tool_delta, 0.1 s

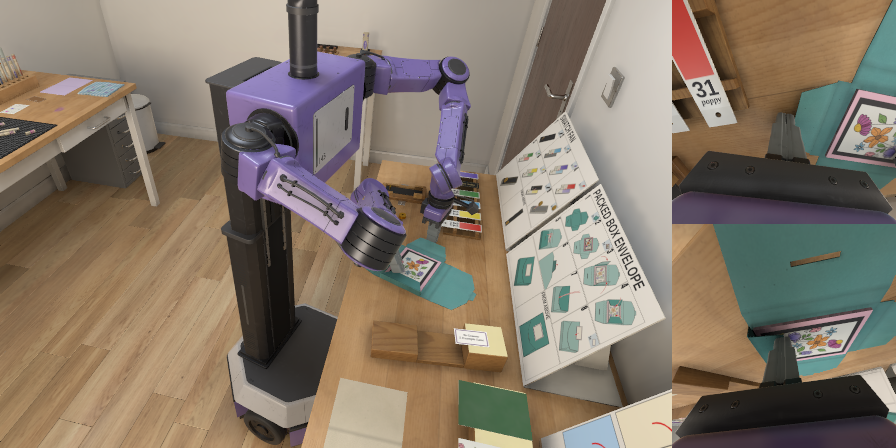R 184 788 827, 40 88 -25, 55 -1 84, 0. L 303 800 968, 0 100 0, -55 0 -83, 0. Base. Camera 813, 2 62 79, 100 -3 0

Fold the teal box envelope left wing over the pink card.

R503499505500501500504 L500509491500500500505 B500500500
